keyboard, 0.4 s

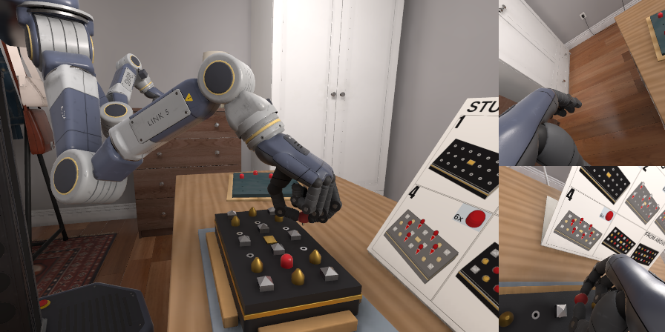R 81 169 382, 0 100 0, 94 0 -33, 4, tips 18 33 106, 18 59 108, 6 45 65, -10 42 58, -22 41 52. L -336 54 1104, 1 100 -1, -85 0 -52, 96, tips 15 12 123, 21 -106 124, 4 -106 125, -13 -107 122, -28 -104 102. Base. Camera 248, 0 21 98, 100 0 0

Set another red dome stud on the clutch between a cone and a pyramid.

R> a2 f6 s19 x3
